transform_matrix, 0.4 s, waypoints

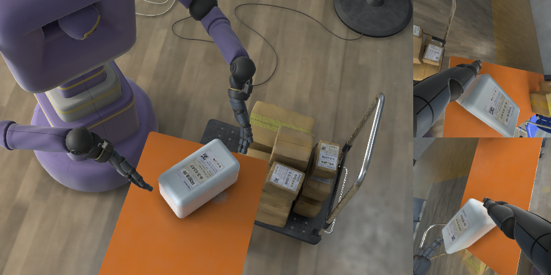R 612 -4 925, 14 96 -26, 65 -28 -70, 18, tips 51 88 63, 26 122 93, 7 122 93. L 663 231 917, 30 -93 -23, -58 -36 73, 12, tips 51 -88 64, 26 -116 98, 7 -116 98. Camera 1188 -223 2316, -36 26 -90, 53 85 3
right matrix: 0.746 0.652 0.136 0.612 0.072 -0.283 0.956 -0.004 0.662 -0.704 -0.258 0.925; gripper: 0.018; thumb: 0.051 0.088 0.063; index: 0.026 0.122 0.093; middle: 0.007 0.122 0.093
left matrix: 0.759 -0.578 0.300 0.663 0.088 -0.365 -0.927 0.231 0.645 0.730 -0.226 0.917; gripper: 0.012; thumb: 0.051 -0.088 0.064; index: 0.026 -0.116 0.098; middle: 0.007 -0.116 0.098

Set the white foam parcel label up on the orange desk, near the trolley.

right matrix: 0.746 0.653 0.130 0.567 0.074 -0.275 0.959 -0.036 0.662 -0.706 -0.253 0.995; gripper: 0.026; index: 0.026 0.129 0.085; middle: 0.007 0.129 0.085
left matrix: 0.760 -0.580 0.293 0.613 0.086 -0.357 -0.930 0.257 0.644 0.732 -0.221 0.987; gripper: 0.025; index: 0.026 -0.129 0.086; middle: 0.007 -0.129 0.086
